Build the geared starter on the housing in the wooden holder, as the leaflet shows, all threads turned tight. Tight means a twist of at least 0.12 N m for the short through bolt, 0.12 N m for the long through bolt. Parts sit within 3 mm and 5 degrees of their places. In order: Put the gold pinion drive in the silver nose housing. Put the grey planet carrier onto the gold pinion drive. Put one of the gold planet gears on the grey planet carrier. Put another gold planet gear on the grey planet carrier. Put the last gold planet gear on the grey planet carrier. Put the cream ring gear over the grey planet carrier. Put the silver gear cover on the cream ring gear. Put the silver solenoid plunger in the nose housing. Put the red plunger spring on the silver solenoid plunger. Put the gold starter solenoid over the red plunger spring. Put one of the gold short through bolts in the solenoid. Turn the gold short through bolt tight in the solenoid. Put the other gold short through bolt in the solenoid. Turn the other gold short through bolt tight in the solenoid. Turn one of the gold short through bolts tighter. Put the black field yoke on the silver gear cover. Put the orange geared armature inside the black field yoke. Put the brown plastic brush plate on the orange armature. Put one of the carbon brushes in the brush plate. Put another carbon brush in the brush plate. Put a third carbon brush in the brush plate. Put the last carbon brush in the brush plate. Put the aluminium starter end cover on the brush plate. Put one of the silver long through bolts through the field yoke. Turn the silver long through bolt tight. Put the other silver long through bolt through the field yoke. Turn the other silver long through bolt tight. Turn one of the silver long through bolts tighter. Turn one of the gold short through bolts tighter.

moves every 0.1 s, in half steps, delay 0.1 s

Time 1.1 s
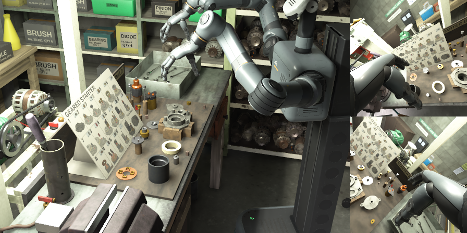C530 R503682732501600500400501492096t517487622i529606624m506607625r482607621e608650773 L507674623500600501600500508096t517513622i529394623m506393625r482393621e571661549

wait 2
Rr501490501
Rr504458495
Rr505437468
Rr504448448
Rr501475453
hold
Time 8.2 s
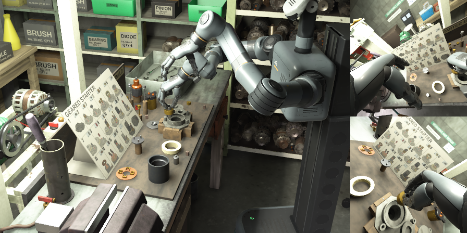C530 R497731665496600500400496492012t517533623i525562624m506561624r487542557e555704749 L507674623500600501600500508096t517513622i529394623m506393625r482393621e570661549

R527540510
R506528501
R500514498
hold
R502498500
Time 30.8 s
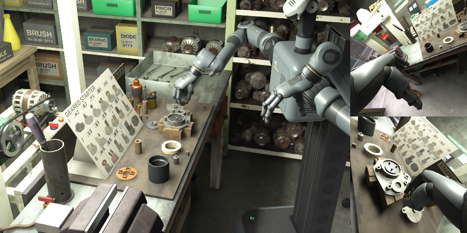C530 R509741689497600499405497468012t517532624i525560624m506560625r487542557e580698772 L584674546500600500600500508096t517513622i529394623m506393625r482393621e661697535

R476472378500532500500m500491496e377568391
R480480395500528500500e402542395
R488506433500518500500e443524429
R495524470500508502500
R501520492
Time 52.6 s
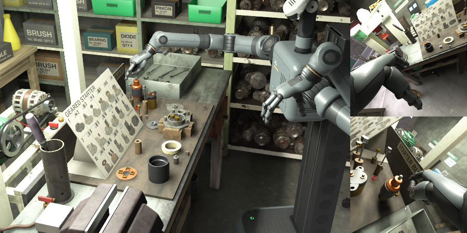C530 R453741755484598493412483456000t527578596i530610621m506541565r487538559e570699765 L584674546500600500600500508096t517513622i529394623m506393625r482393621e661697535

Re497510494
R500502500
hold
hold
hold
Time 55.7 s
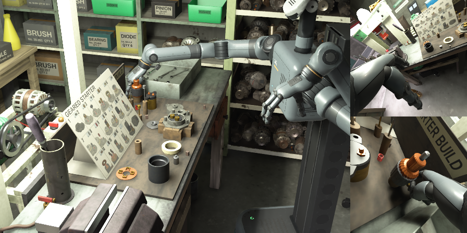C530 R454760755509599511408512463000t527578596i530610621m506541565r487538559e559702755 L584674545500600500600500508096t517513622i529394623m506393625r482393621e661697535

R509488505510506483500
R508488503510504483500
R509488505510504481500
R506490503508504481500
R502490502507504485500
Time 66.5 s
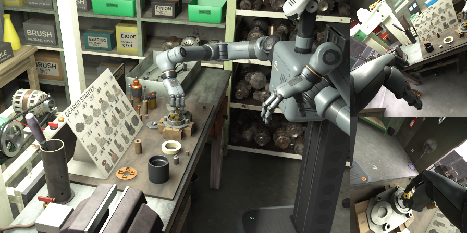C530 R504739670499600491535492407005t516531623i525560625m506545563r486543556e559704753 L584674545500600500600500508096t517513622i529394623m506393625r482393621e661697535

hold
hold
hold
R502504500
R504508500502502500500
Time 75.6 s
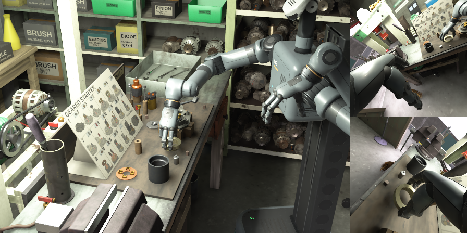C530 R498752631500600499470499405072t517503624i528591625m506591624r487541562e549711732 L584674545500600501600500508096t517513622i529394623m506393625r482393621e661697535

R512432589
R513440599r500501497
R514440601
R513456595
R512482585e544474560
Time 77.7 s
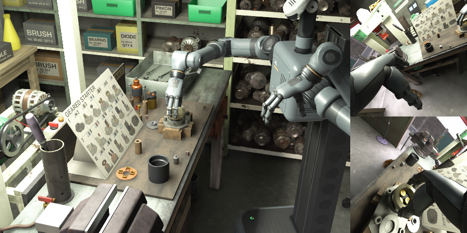C530 R503739668497600499470499405072t517503624i528591625m506591624r486543556e565701761 L584674545500600500600500508096t517513622i529394623m506393625r482393621e661697535

R500516500
R500516500
hold
hold
hold
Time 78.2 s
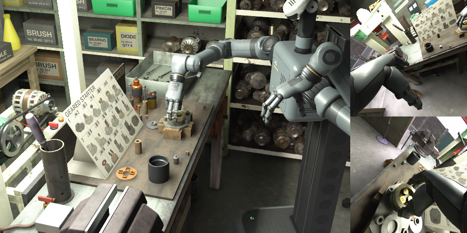C530 R502742668497600499470498405072t517503624i528591625m506591624r486543556e565703760 L584674545500600500600500508096t517513622i529394623m506393625r482393621e661697535

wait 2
Rt500509501i500496501m500495500
Rt499500500i500499500m500499500
Rt500499500i500501500m500501500
Rt500499500i500502500m500502500
Rt500499500i500503500m500503500
Rt500498500
Rm500502500
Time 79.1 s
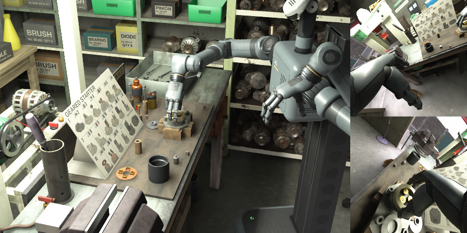C530 R502742668497600499470498405077t516500624i528594625m506593625r486543556e565703760 L584674545500600500600500508096t517513622i529394623m506393625r482393621e661697535

Ri500501500m500502500r500499503
R500494500i500501500r500499505
R500482500t500499500r500500506
R500472500r500499506
R500470500r500499505
R502476500
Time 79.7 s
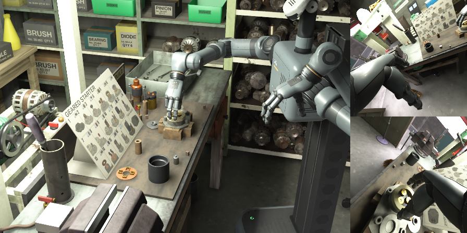C530 R502738668497600499470499405082t516498624i528596625m506596625r487541564e565701760 L584674545500600500600500508096t517513622i529394623m506393625r482393621e661697535

Rr500499502
hold
hold
Rt501499500i500501500m500499500
Rt500497500i500503500m500486498
Rt501494499i501506500m500461483
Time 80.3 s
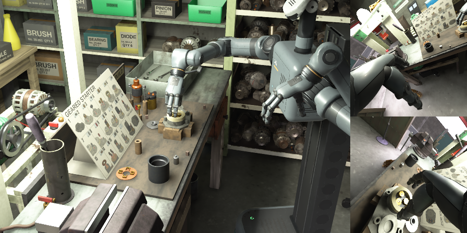C530 R503736668497600499470498405082t516497624i528596625m506596625r487540566e564701761 L584674545500600500600500508096t517513622i529394623m506393625r482393621e661697535

Rt500492498i501508499m500455465
Rt500493498m500465455
Rt500495499
hold
Rm500499495
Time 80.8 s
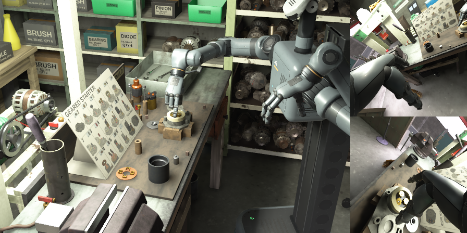C530 R503736668497600499470498405071t517488622i529605624m506545580r487540566e564701761 L584674545500600500600500508096t517513622i529394623m506393625r482393621e661697535

hold
R498490500t500505501i499495501
R494476503500504500500t500510502i499489501
R490470505500510500500t500510502i499489501
R485478507500516500500t500511500i499488497
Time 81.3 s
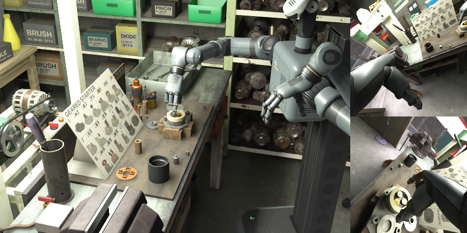C530 R502733668497600499468499405060t517494623i528596625m506544575r487540566e564700761 L584674545500600500600500508096t517513622i529394623m506393625r482393621e661697535

R479490510500520500500t500511494i499489491
R477502512500520500500t500510492i499488486
R477512512500520500500t500511486i499489487
R479518512500522500500t500511488i499490492
R479518510500522500500t500511492i500497497
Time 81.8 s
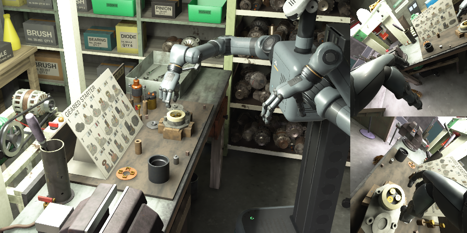C530 R496733671498600500451499413033t517512613i527577611m506544575r487540566e564699761 L584674545500600500600500508096t517513622i529394623m506393625r482393621e661697535

R479518510500522500500t500508496i500497499
R477520510500522500500t500503499i500497500
R479520510498522500500i500498500
R479520510498522500500t501503499i500496499m500500498r500500499
R479518512500520500500t500501500i500499500m500499500r500500501
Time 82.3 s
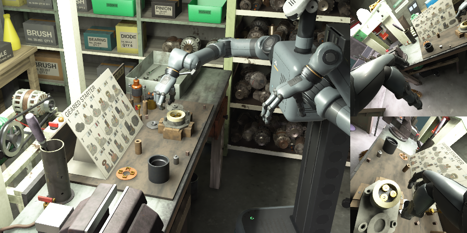C530 R490738674498600500434498424022t517520608i526572609m506544575r487540566e564702760 L584674545500600500600500508096t517513622i529394623m506393625r482393621e661697535

R477518512500520500500t500503499i499496499m500500499r500500499
R479518512500522500500t500500501i500501501m500500501r500500501
R479520510500522498500
R479520510500522498500
R477520510500522500500t500499500
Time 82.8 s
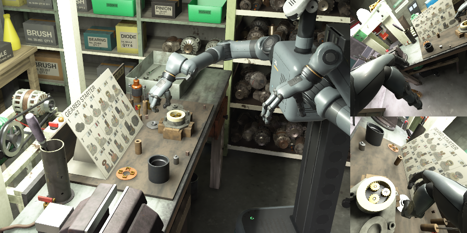C530 R485743677499600500421499439019t517522608i526571609m506544575r487540567e564705759 L584674545500600500600500508096t517513622i529394623m506393625r482393621e661697535

R477522512498522502500
R479524512498520500500
R481528512500520500500
R483532508500518500500e497512490
R485538507500516500500e499512492
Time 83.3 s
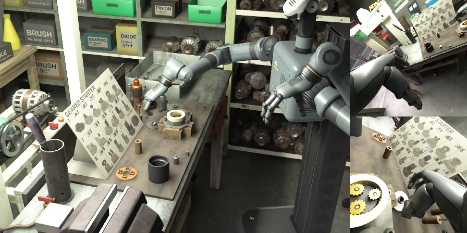C530 R479750679499600499410499456020t517522608i526571609m506544575r487540567e564709756 L584674545500600500600500508096t517513622i529394623m506393625r482393621e661697535

R488538505500512500500
R494538503
R498528502500502502500
R498514502500502502500
hold
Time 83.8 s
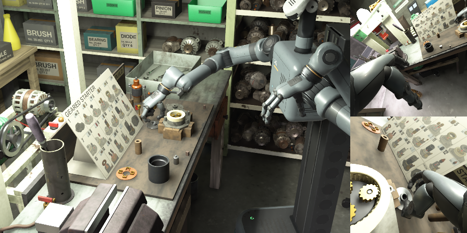C530 R477759681499600499407499462020t517522608i526571609m506544575r487540567e564712754 L584674545500600500600500508096t517513622i529394623m506393625r482393621e661697535

hold
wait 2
R500510500
R500522500
R502526500
R500522502
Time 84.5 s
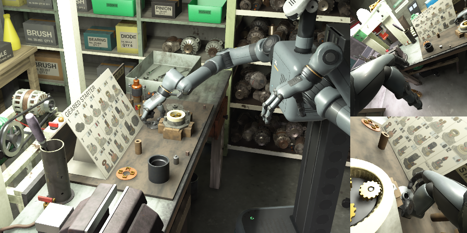C530 R477762680499600499407499463020t517522608i526571609m506544575r487540567e564714754 L584674545500600500600500508096t517513622i529394623m506393625r482393621e661697535

R500512502
hold
hold
R500504500
hold
Ri500499500
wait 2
Rt500505500i500495500
hold
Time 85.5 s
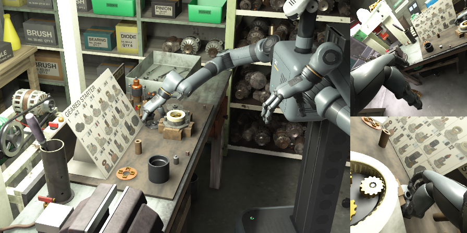C530 R477763680499600499407498463019t518522607i526570609m506544575r487540567e565715754 L584674545500600501600500508096t517513622i529394623m506393625r482393621e661697535

Ri500495500
Ri500495500
Ri500499500
Ri500501500
Rt500502499i500496498m500500499r500500499
Rt500506498i499491496m500500497r500500497
Rt501509497i499488495
Rt501509497m500500497r500500497
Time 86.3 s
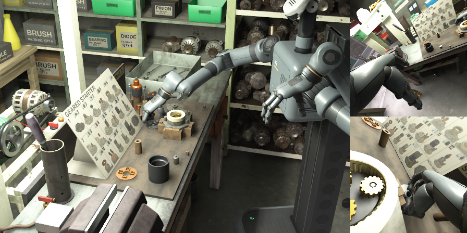C530 R477764680499600499407498463010t517527607i526564608m506544573r487540565e565715754 L584674545500600500600500508096t517513622i529394623m506393625r482393621e661697535

R500492502t502511497i499488495m500500497r500500497
R500472502m500500497r500500497
R498438500t502509497i499489495m500500497r500500497
R500408498t502511496i499488494m500500497r500500497
R511396493m500500497
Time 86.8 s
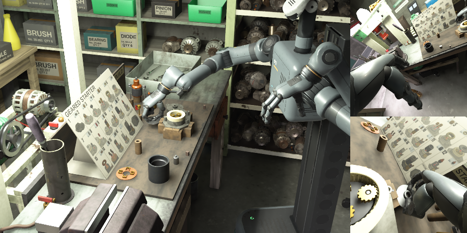C530 R476755681499600499407498463010t517528607i525563609m506544569r487540561e564712754 L584674545500600500600500508096t517513622i529394623m506393625r482393621e661697535

R529398487m500500497r500501497
R554420475m500500497e499470514
R581454460e507484515
R594482453m500501498r500501499
R592494455
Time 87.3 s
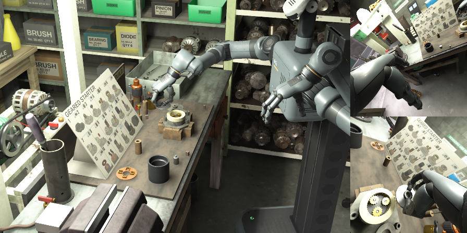C530 R490735674498600499407498463010t517528607i525563609m506544564r487541557e563705758 L584674545500600500600500508096t517513622i529394623m506393625r482393621e661697535

R567506468
R533524483
R508526495
R500516500
hold
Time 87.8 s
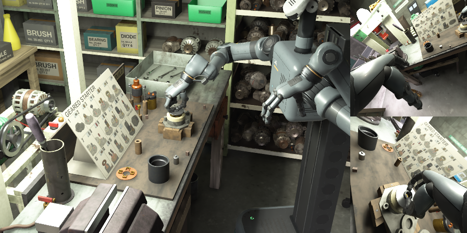C530 R501739668499600499407498463010t517528608i525563609m506545563r487542557e565708758 L584674545500600500600500508096t517513622i529394623m506393625r482393621e661697535

hold
hold
hold
hold
R500504500496500498500
R500508498494500499500
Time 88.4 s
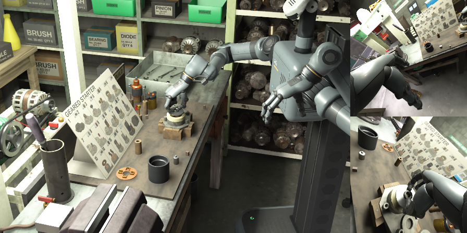C530 R501739668499600499407499463010t517528607i525563609m506545563r487542557e565708758 L584674545500600500600500508096t517513622i529394623m506393625r482393621e661697535

R500512500
R502512500
R502508500
hold
hold
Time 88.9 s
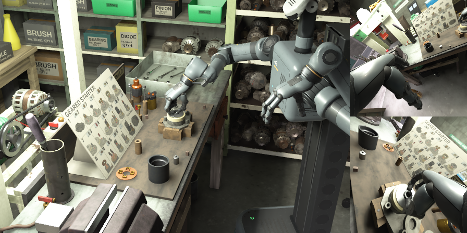C530 R502742668499600497407498463010t517528607i525563610m506545563r487542557e567710759 L584674545500600500600500508096t517513622i529394623m506393625r482393621e661697535

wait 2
R500500500t501506498i499493497
Rt499500500i500499500
Rt500499500i500501500
Rt500498500i500502500
Rt500497500i500502500
Rt500497500i500503500
Rt500497500i500503500
Ri500503500
hold
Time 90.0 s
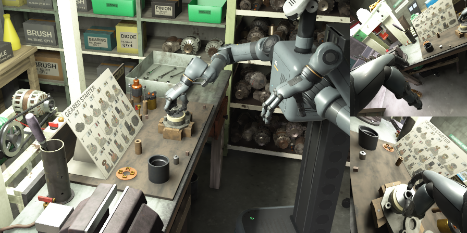C530 R502742668499600497407498463017t516523607i526567610m506545563r487542557e567710759 L584674545500600500600500508096t517513622i529394623m506393625r482393621e661697535

Ri500502500
R500492500
R500478500
R500466500t501501500m500499503r500499503
R500464500i500500499m500500506r500499505
R500474500i500499499m500500506r500499505
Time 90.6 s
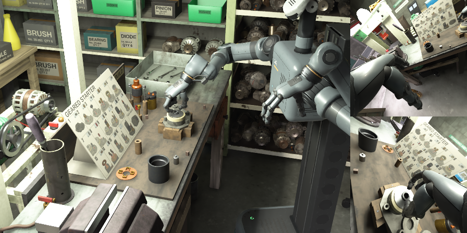C530 R502738668499600497407498463018t516523607i526569610m506545564r487542557e566708759 L584674545500600500600500508096t517513622i529394623m506393625r482393621e661697535

R500486500m500500506r500499506
Rm500500505r500500505
Rm500499505r500500504
hold
hold
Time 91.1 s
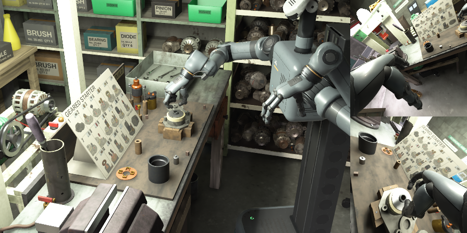C530 R502734668499600497407498463016t517524607i526569609m506544573r487540566e565707759 L584674545500600500600500508096t517513622i529394623m506393625r482393621e661697535

Rt500500501i500501502m500500501
Rt500494508i501509510m500501511
Rt500483515i502523516m500510531
Rt500469513i502530512m500538546
Rt500473507i502525504m500560537
Rt500480501m500553518
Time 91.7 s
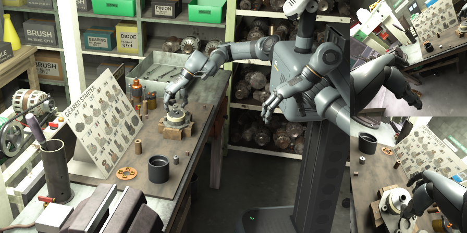C530 R502735668499600497407498463049t517508622i528591625m506553607r487540566e565707759 L584674545500600500600500508096t517513622i529394623m506393625r482393621e661697535

Rm500527502
Rt500495499i500503499m500511499
hold
Rm500503500
hold
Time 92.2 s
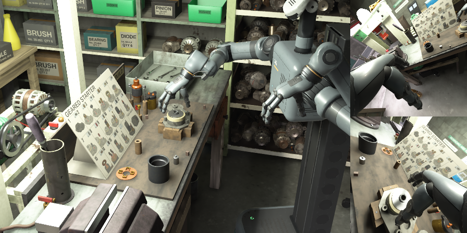C530 R502735668499600497407498463096t517487622i529606623m506607625r487540566e565707759 L584674545500600500600500508096t517513622i529394623m506393625r482393621e661697535

hold
R499488486500492500500t500505502i499489502m500494500
R499480470500482500500t500511502i498484502m500489500
R499490452500470502500t500511502i499485501m500488500
R500508436500460502500t500511500i499489500m500488500
R501514430500456500500t500510500i499490500m500488500e469500465
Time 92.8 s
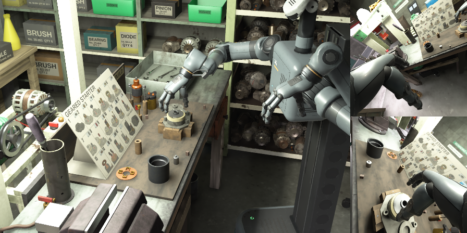C530 R501732662499600497413498451082t517496624i528591625m506597624r487540566e562706756 L584674545500600500600500508096t517513622i529394623m506393625r482393621e661697535

R501516428500456500500t500510500i499489500m500488500
R501516428500458502500t500512500i499489500m500488500
R501516430500458502500t500511500i499488500m500488500
R501516430500456502500t500510500i499495500m500488500
R501514428498456502500t500509500i499494500m500493500
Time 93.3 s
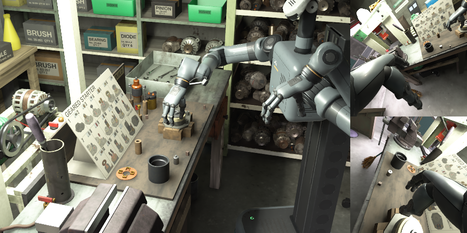C530 R502737643500600498439498421049t517512624i526575625m506579625r487540566e553707744 L584674545500600500600500508096t517513622i529394623m506393625r482393621e661697535

R501516430498458500500t500510500m500495500
R501516430500458500500t500501500m500499500
R501516428500456502500t500507499i500494499m500494499r500500498
R501514428498456502500t500503500i500499500m500498500r500500501
R501516430498458502500t500507498i500497499m500497499r500500499
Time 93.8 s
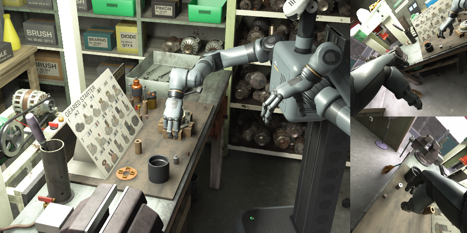C530 R502741624500600498476498403032t517522624i525568625m506570624r487540566e545706728 L584674545500600500600500508096t517513622i529394623m506393625r482393621e661697535

R502518434498460502500t500501500i500502500m500501500r500500501
R501526450500468502500t500499500i500502500
R501532468500480502500m500501501
R499522486
R500508498498498500500
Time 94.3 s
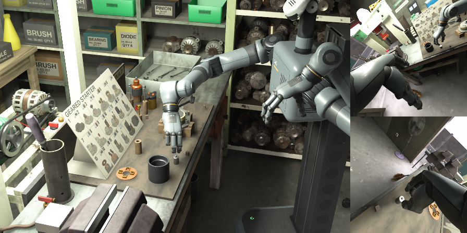C530 R502747608500600497507497400027t517525623i525568624m506569624r487540566e542706710 L584674545500600500600500508096t517513622i529394623m506393625r482393621e661697535

hold
R500498502500500500500
R500498500
hold
hold
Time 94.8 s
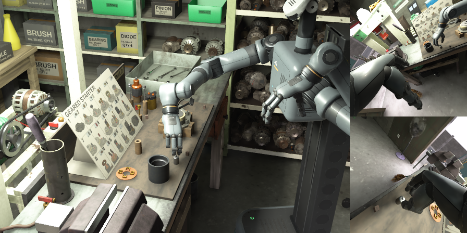C530 R502748608500600497508497400028t517525623i526569625m506569625r487540567e543706710 L584674545500600500600500508096t517513622i529394623m506393625r482393621e661697535

hold
R500514500
R500528500
R500532500
R500528500
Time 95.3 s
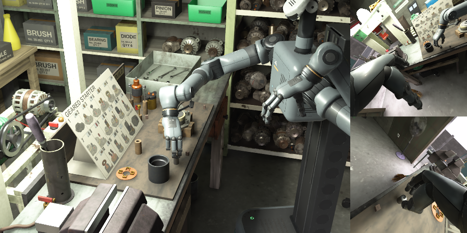C530 R502752608500600497508497400028t517525623i526569625m506569625r487540567e543708709 L584674545500600501600500508096t517513622i529394623m506393625r482393621e661697535

R500526500
R500522500
R500514500
hold
hold
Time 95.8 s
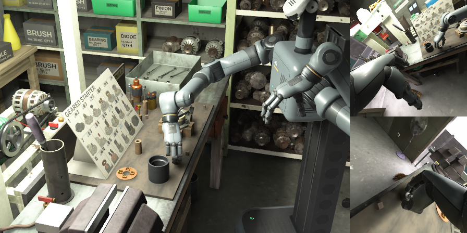C530 R502758608500600497508497400028t517525623i526569625m506569625r487540567e544710709 L584674545500600500600500508096t517513622i529394623m506393625r482393621e661697535

hold
Rt500505500i500495500m500494500
hold
Rm500494500
Rt500504500i500495500m500494500
Ri500495500m500494500
Rt500499500i500499500m500499499
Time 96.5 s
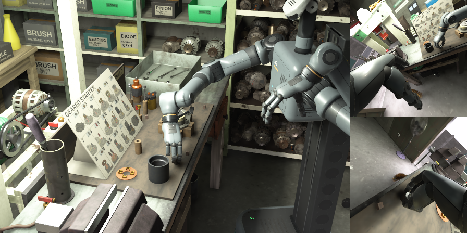C530 R502757608500600497508497400018t517529624i525564625m506562625r487540567e544710709 L584674545500600500600500508096t517513622i529394623m506393625r482393621e661697535

Rt501505498i500499499m500498498r500500499
Rt501511497i500497499m500497498r500500497
Rt501514496i500495498m500495498
Rt501512497r500500497
R500486502t501512497i499493498m500493497r500500497
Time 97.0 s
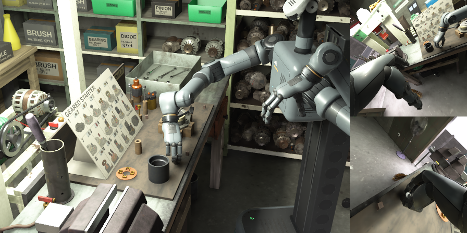C530 R502758608500600497508497400015t517531623i525563625m506561625r487540564e544710709 L584674545500600501600500508096t517513622i529394623m506393625r482393621e661697535

R500464502e490478503
R501438516500496500500r500500497
R504418540500490498500m500494498r500500497
R505420570500482498500
R505438596500476500500r500501497
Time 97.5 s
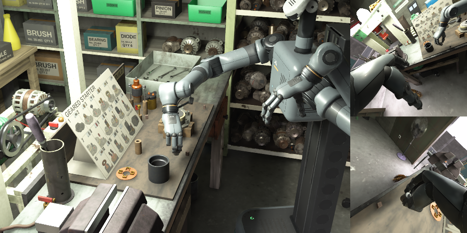C530 R502746612500600497512497401014t517531623i525562625m506560624r487540560e542705713 L584674545500600501600500508096t517513622i529394623m506393625r482393621e661697535

R507458614500472500500
R507468620500470498500
R507472622502470498500r500501499e519486573
R507474622502470498500e520482568
R507474622502470498500e524484564
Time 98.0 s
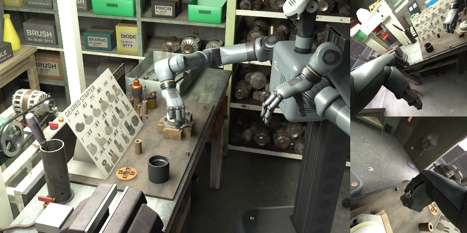C530 R504734641501600497535497407014t517531623i525562625m506560625r487542557e546702732 L584674545500600501600500508096t517513622i529394623m506393625r482393621e661697535

R507474622500470498500e526486558
R507478622500470498500e527482556
R507484622502470500500e527484550
R506508608502474500500e526496540
R506546582502480498500e525512530
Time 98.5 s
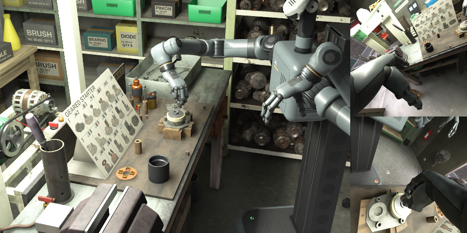C530 R506728673501600497559497419014t517531623i525562625m506560625r486542556e553698748 L584674545500600501600500508096t517513622i529394623m506393625r482393621e661697535

R505564552502486498500
R500558522
R500536504
hold
hold
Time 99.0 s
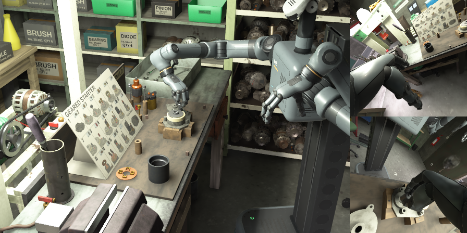C530 R507740685503600498567497426014t517531623i525562625m506560625r486542556e557702753 L584674545500600500600500508096t517513622i529394623m506393625r482393621e661697535

hold
hold
hold
R500504500
R500510500
R500512500
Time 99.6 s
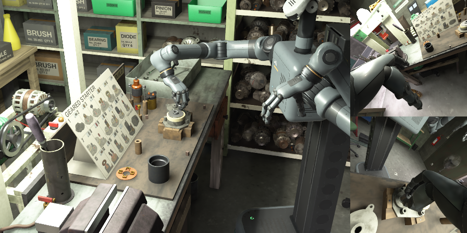C530 R507741685502600498567497426014t517531623i525562625m506560625r486542556e557702753 L584674545500600500600500508096t517513622i529394623m506393625r482393621e661697535

R500512500
R500512500
R500512500
hold
R500502502
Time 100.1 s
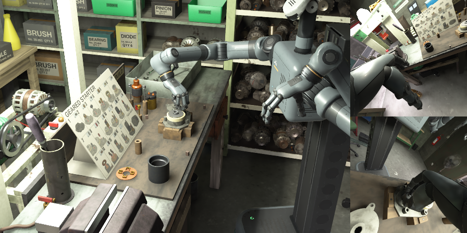C530 R507744685503600498567497426014t517531623i525562625m506560625r486542556e557703752 L584674545500600500600500508096t517513622i529394623m506393625r482393621e661697535

hold
hold
hold
Rt501506499i500497499m500497499
Rt500499500i500499500m500499500
Ri500501500m500501500
